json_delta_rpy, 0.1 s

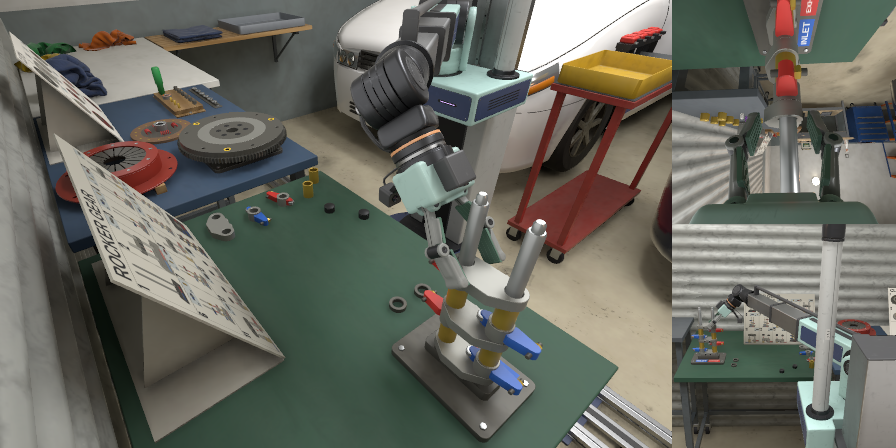R 709 603 959, 2 70 -71, -100 3 0, 56. Camera 1031 758 1264, -49 -63 -60, -78 62 -2

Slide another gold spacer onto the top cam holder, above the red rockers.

{"arm": {"position": {"x": -0.7, "y": -13.1, "z": 5.3}}}
